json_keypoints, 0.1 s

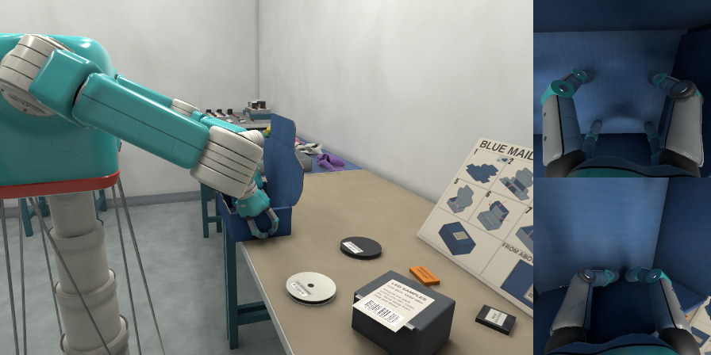R 463 -142 819, 42 -2 -91, 60 -75 29, 13, tips 0 -15 121, 15 0 121, 0 12 120, -11 0 119. L 472 28 814, 0 0 -100, -63 78 0, 93, tips 0 52 122, 56 0 122, 0 -54 122, -59 0 123. Base. Camera 155 -936 1229, 34 89 -29, 93 -36 0
{"right": {"points": [412.9, -139.7, 927.9, 452.8, -129.1, 813.9, 472.8, -154.1, 823.5], "thumb": [0.0, -15.0, 120.7], "index": [14.5, 0.0, 120.7], "middle": [0.0, 11.7, 119.8], "ring": [-11.2, 0.0, 119.4]}, "left": {"points": [471.8, 27.7, 933.9, 436.8, 71.5, 813.8, 507.8, -15.9, 814.1], "thumb": [0.0, 52.3, 122.5], "index": [56.2, 0.0, 122.0], "middle": [0.0, -53.7, 122.2], "ring": [-58.9, 0.0, 122.6]}, "base": [0.0, 0.0, 0.000]}

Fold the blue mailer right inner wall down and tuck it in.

{"right": {"points": [413.3, -138.9, 913.3, 456.9, -134.0, 801.2, 469.1, -149.4, 807.1], "thumb": [0.0, -11.9, 119.4], "index": [6.9, 0.0, 117.3], "middle": [0.0, 7.6, 117.9], "ring": [-7.4, 0.0, 117.9]}, "left": {"points": [470.9, 29.7, 921.4, 442.4, 64.7, 801.6, 499.1, -4.3, 801.2], "thumb": [0.0, 43.0, 123.5], "index": [41.3, 0.0, 123.0], "middle": [0.0, -39.6, 123.0], "ring": [-47.3, 0.0, 123.6]}}
